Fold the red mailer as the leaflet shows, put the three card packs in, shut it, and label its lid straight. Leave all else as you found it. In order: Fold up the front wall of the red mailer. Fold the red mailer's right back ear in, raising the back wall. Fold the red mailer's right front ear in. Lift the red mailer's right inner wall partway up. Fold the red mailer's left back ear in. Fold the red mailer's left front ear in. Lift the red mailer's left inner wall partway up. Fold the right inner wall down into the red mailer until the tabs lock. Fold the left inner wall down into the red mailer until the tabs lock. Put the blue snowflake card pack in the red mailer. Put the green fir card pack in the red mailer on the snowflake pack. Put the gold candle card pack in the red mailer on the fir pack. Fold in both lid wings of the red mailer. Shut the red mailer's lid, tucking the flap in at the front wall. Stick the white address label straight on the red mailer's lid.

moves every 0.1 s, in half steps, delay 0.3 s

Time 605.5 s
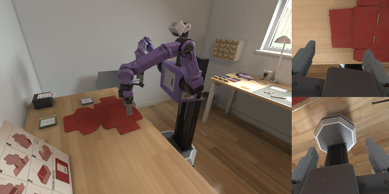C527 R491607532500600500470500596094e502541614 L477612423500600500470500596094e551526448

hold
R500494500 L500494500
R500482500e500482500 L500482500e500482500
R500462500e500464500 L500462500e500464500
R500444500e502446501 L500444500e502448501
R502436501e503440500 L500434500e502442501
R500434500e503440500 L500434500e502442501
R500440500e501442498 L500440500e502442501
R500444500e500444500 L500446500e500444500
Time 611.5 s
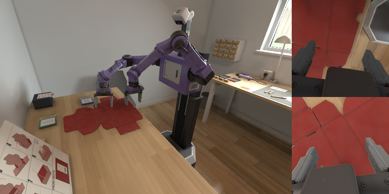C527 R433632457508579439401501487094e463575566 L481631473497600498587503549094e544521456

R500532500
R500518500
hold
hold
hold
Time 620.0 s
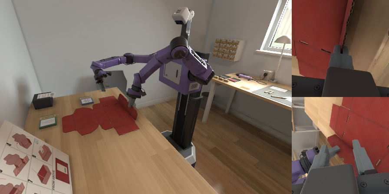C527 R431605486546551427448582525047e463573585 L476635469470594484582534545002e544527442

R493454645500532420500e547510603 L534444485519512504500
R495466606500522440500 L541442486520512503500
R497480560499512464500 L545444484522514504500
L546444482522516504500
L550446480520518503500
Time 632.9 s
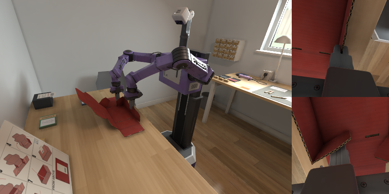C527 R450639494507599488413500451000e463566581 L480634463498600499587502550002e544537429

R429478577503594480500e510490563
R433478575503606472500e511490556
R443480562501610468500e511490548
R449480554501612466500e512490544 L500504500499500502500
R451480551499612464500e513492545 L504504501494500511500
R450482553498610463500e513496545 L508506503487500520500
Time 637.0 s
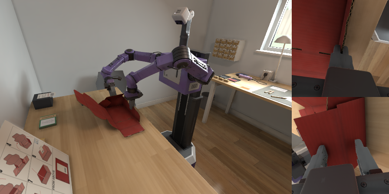C527 R445626487534573441464568563056e465566593 L480634463497600500587502550002e545537429

R450488590484500491500
R431474628491496496500
R430462643503486510500e524500581
R457444610515458534500e521476548
R490428570519430552500e514464521
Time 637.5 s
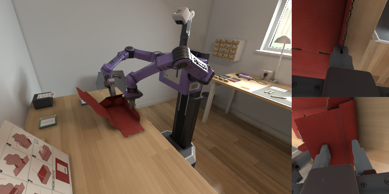C527 R442625493530580448460560569044e465560590 L480634463498600500587502550002e545537429

R521424528517406563500e508458499
R543430503516394565500e504460485
R569454472513386560500
R593478447509382552500
R609508425506380545500
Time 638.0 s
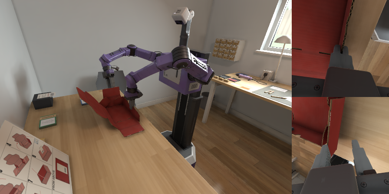C527 R437613510523591464424539551044e469557601 L480634463498600500587502549002e545537429

R615536414504382538500e481498423
R601576416503398530500e476524419
R581602426500420520500
R551590449497450510500
R526556472
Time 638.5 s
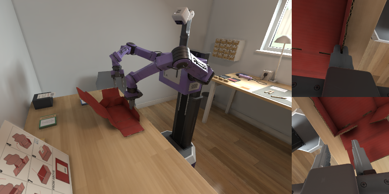C527 R456612498510598483403506477044e467551591 L480634463498600500587502549002e545537429

hold
hold
hold
hold
hold
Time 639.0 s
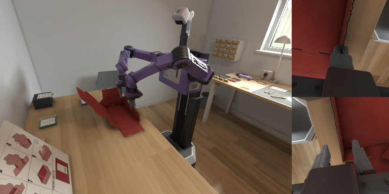C527 R464625490508598485413500450044e464557581 L480634463498600500587502549002e545537429

R501526498
R502550497500502500480
R502558497
R501544498500500500473
R500524500500500500500
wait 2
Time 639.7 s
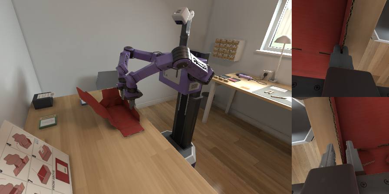C527 R465631490509598485413500451024e464559580 L480634463498600500587502549002e545537429

L501500498501500498540
L503476490507500500540
L504448475516500505540e545496451
R497514500 L503424440534502515540
L498412400549500527540
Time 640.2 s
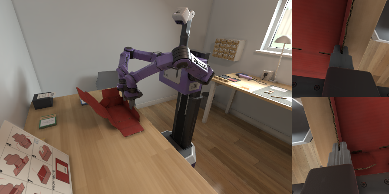C527 R465632489508598484413499451002e464559580 L480634463498600500587502549002e544537429

L474430355561490536540
L443468334564480538540
L412504338561472539538
L400530357555468539500
L411556395547470538500
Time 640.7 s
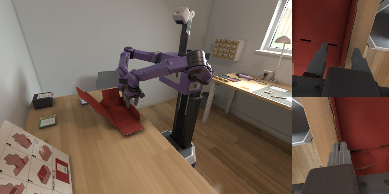C527 R465632489507599484413499451003e464559579 L480622451487597522587500550048e560540412

L430576430537472533500
Re499508502 L454594465528478526500e501602488
L473600492520486520494
L493576522512494514500
L509544542506498512478
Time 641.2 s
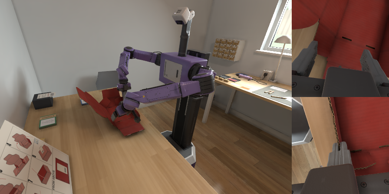C527 R465632489508599485413499451002e464559579 L464627425458576550576499564086e567562401

L515516549498504509500
L521508548491510506485
L525510546482522504500
L525516546473532499500
L524508541459534494500
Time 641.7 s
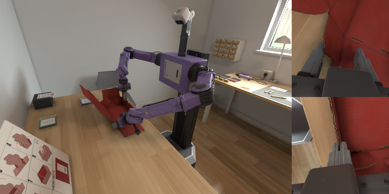C527 R465632489508599485413500451003e464559579 L462639427446566553572503569059e570573400

L527504543446528485500
L517504553432514474500
L502504557423500469500e398356588
R498512499 L483502550426490472500
L467500543438488476500
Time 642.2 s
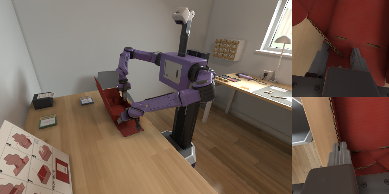C527 R465632490509598485413500451002e464559580 L467640435456576548583515554044e568566400

L454500531453488482500
R498512499 L448500526466492485500
L458500516480494490500
L478500506492498497500
L520502483517504508500
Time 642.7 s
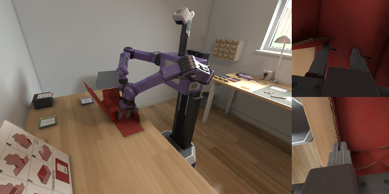C527 R465632490508598485413500451002e464559579 L466641445470595510585521548044e548544419

L555500461537510518500
L557500461537508518500
hold
hold
hold
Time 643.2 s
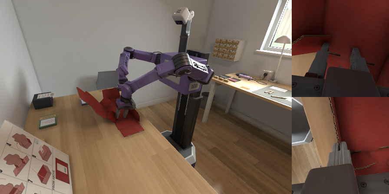C527 R465632490508598485413500451002e464559579 L463641445472596506585522548044e547544421

hold
hold
hold
hold
L496504499
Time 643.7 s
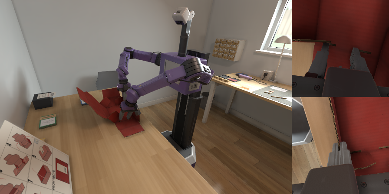C527 R465632489508598485413500451002e464560579 L468640442467593516585521548044e555546413

L496504499501502498500
hold
hold
L498502499500500500500
hold
hold
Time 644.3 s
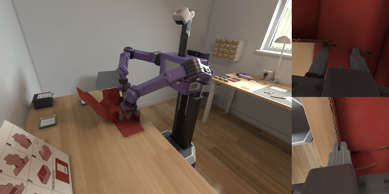C527 R465632489508598485413500451002e464560579 L468641442468593517585521548044e555547412

L521494466493498482500
L549488432487496465460e511490496
L584488413488496456460
L610494420495498456461
L626500450500500470500
L629502485
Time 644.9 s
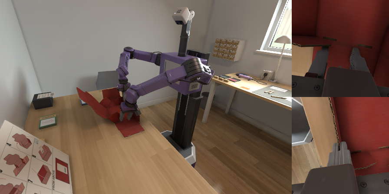C527 R465632489508598485413500451002e464559579 L471640438474595514586517548039e556546412

L620502523
L599502552501500496500e558470489
L553502573e515476506
L507502580e474484521
R496512502 L470502563e451494525
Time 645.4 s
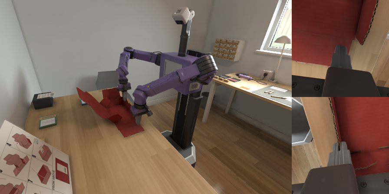C527 R465632489508598485413500451002e464559579 L494639429492599512587501549000e568542407

L449504537
L438502506
L430502487
L422502491
L418502506
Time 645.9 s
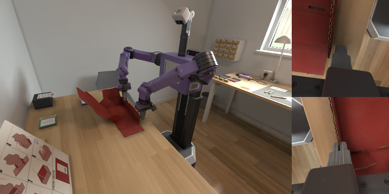C527 R465632489508598485413500451002e464559579 L497639442493599512587500549000e566538410

L419502527
L429502541
L445500553
L461500558e460508533
L479500562
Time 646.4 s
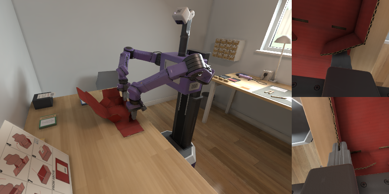C527 R465632489508598485412500452002e464559579 L483639442494599512587500549000e555543414

L492502557
L498502539
L501502516
L505502471
L508502436
